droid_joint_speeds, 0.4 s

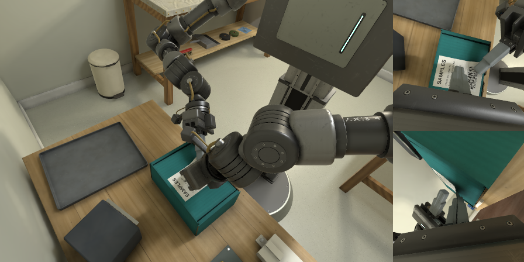R joints 38 37 -61 120 -20 -36 3, 522 -40 959, 59 69 -42, -64 8 -77, 0. L joints 96 10 -115 79 -39 23 -109, 574 -25 966, -7 -49 -87, -99 13 0, 0. Torso joints 781. Base. Camera 815 157 1468, -52 -40 -75, -68 73 8

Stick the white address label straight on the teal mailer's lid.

[-0.01, 0.00, 0.00, 0.00, 0.01, 0.01, -0.01, 1.00, -0.07, -0.02, -0.03, -0.03, 0.04, -0.04, -0.03, 1.00, 0.000, 0.000, 0.000, 0.000]
